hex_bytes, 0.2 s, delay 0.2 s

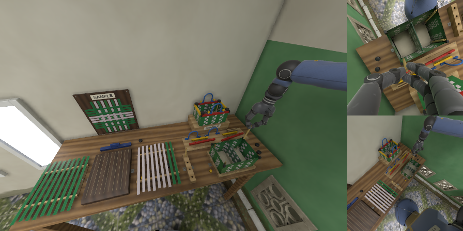R 507 541 536, -9 100 -3, -95 -8 29, 0, tips 0 -9 175, 15 12 178, -15 2 174. Base. Camera 826, 0 64 76, 100 1 0

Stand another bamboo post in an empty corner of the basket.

7EE7DE9C5800800800FFF800800800800800800800800800800800800
